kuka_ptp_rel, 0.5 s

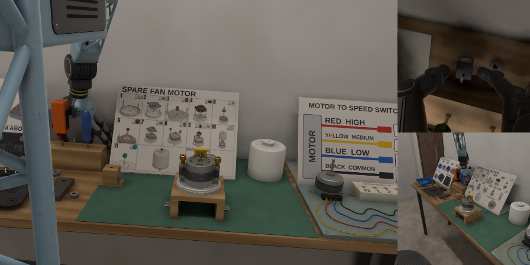R joints 3 82 28 73 -49 23 122, 837 236 843, 16 18 -97, 21 -97 -14, 47, tips 0 -36 176, 30 124 158, 0 34 178, -30 124 157. Torso joints 796. Base. Camera -286 -278 1285, 95 6 -32, 9 -99 6

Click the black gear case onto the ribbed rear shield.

PTP_REL {A1 0.43, A2 0.81, A3 0.85, A4 -0.46, A5 -1.88, A6 0.38, A7 0.99}
GRIP(47.9)
